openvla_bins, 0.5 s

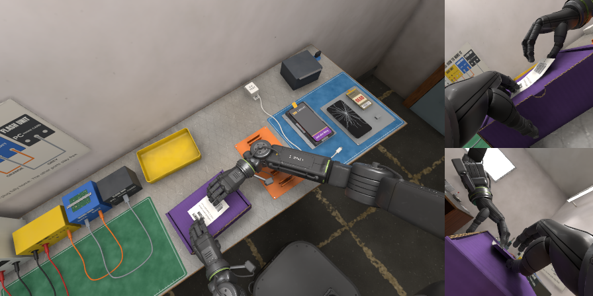R -16 162 709, -57 69 44, -50 13 -86, 23, tips 14 19 104, 18 55 105, 4 55 105, -10 55 102, -23 57 92. L -43 261 712, -9 -10 99, 58 81 14, 76, tips 12 4 105, 17 -83 105, 4 -86 105, -10 -84 102, -23 -84 88. Base. Camera 808, -11 -40 -91

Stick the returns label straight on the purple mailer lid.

160 101 131 129 135 126 71 129 133 128 128 128 128 128 128 128 128 128 128 128 128 128 128 128 128 128 128 128 194 128 128 128 128 128 128 127 130 127 128 128 128 128 128 128 128 128 128
